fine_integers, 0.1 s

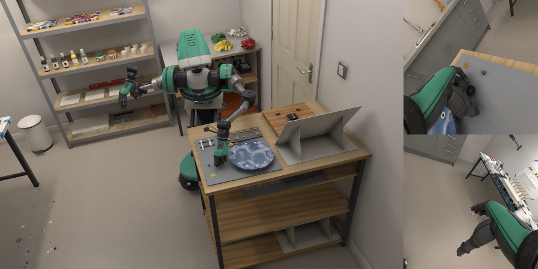R 331 -433 181, 0 0 -100, 91 -43 0, 96, tips 15 -12 123, 21 106 124, 4 106 125, -13 107 122, -28 104 102. L 743 206 12, 0 0 -100, -99 16 0, 23, tips 16 -20 106, 17 -73 107, 6 -44 75, -10 -40 66, -22 -39 59. Base. Camera 2116 468 1246, -79 -19 -59, -15 98 -12
33139,-43289,18074,-26479,-16820,-23,9600,1499,-1204,12306,2108,10565,12424,399,10633,12532,-1250,10669,12162,-2812,10437,10222,74265,20559,1182,20379,-23852,-22,2341,1611,-2009,10631,1657,-7343,10739,594,-4358,7471,-1045,-4036,6576,-2156,-3934,5926,0,0,0

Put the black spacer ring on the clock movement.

33123,-43293,18085,-26479,-16820,-30,9600,1492,-1200,12307,2112,10562,12425,393,10631,12533,-1256,10666,12164,-2816,10434,10224,74259,20593,1140,20385,-23854,-7,2251,1663,-2149,10635,1657,-7199,10742,594,-4359,7481,-1056,-4044,6584,-2110,-3938,5904,2,0,1
